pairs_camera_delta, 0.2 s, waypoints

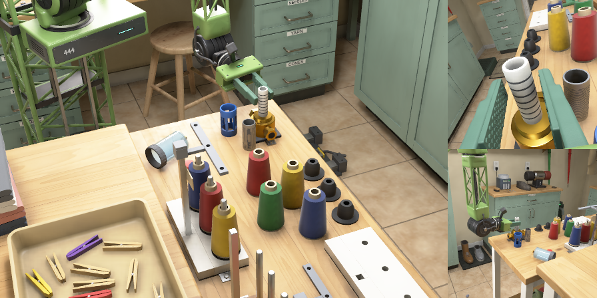R 98 -121 1544, 52 62 -59, -86 33 -40, 35. Base. Camera 930, -4 -80 -60

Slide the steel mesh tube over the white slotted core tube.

position x=-1 y=-13 z=-10 rotation rx=-0.6 ry=+0.5 rz=-0.6 | base forward=+0 left=+0 turn_left=+0.0
